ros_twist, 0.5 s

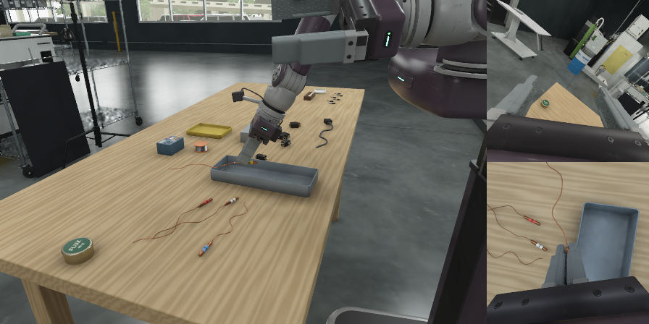R 488 52 89, 47 7 -88, 16 -99 1, 7. L 362 401 414, 99 12 -7, 14 -90 41, 94. Base. Camera 315 827 431, 20 -89 -41, -98 -21 -2

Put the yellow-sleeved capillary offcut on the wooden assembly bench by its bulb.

right_twist: {linear: {x: 0.154, y: 0.038, z: -0.003}, angular: {x: 0.00, y: -0.02, z: 0.71}}
right_gripper: {position: 0.000}
left_twist: {linear: {x: 0.000, y: -0.001, z: 0.000}, angular: {x: 0.00, y: 0.00, z: 0.00}}
left_gripper: {position: 0.094}
cmd_vel: {linear: {x: 0.000, y: 0.000}, angular: {z: 0.000}}
